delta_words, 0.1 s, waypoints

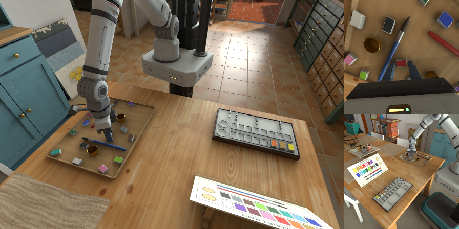R -244 549 445, 0 100 -1, -27 1 96, 36. Camera 574, 1 70 72, 100 -1 0

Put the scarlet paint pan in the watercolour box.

R down 2 close 9
